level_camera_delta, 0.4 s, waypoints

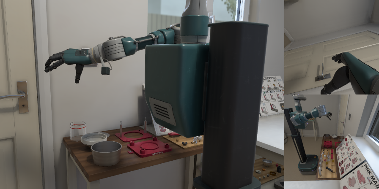R -299 93 915, -60 67 44, -80 -42 -43, 96, tips 15 -12 123, 21 106 124, 4 106 125, -13 107 122, -28 104 102. Base. Camera 445, 0 18 98, 100 -2 0

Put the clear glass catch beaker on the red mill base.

R546586541436570480500t500500500i500500500m500500500r500500500l500500500 B500500500
